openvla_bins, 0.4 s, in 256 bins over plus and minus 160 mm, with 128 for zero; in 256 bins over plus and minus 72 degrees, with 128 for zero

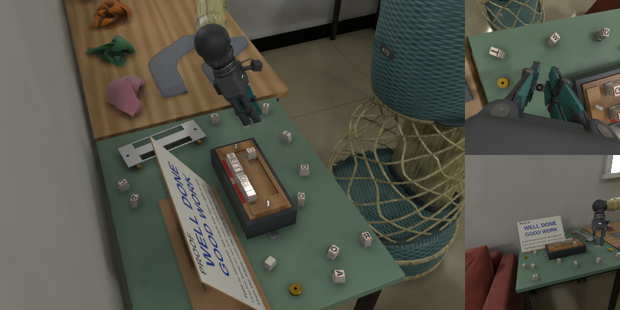R 49 -109 1175, 42 69 58, -16 69 -71, 19. Camera 822, -2 -71 -70

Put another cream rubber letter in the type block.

130 138 65 130 154 159 0
